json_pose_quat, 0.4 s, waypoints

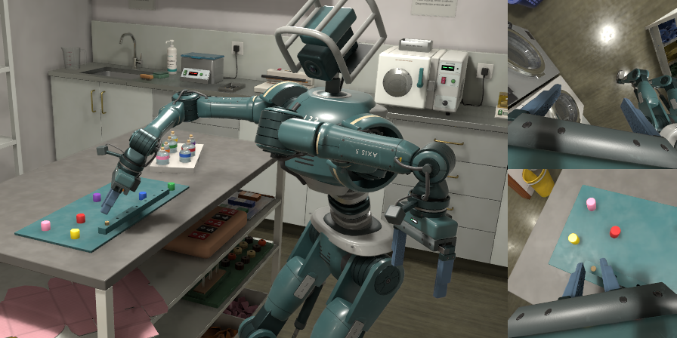R 584 -210 78, 49 -11 -86, -21 -98 1, 28. L 164 571 203, 0 0 -100, 0 -100 0, 110. Base. Camera 817 1320 706, -38 -87 -32, -92 39 4
{"right": {"position": [0.584, -0.210, 0.078], "rotation": [0.030, 0.960, -0.100, 0.258], "gripper": 0.028}, "left": {"position": [0.164, 0.571, 0.203], "rotation": [0.000, 1.000, 0.000, 0.000], "gripper": 0.110}, "base": [0.000, 0.000, 0.000]}

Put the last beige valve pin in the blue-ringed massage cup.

{"right": {"position": [0.585, -0.207, 0.043], "rotation": [0.029, 0.960, -0.099, 0.260]}}
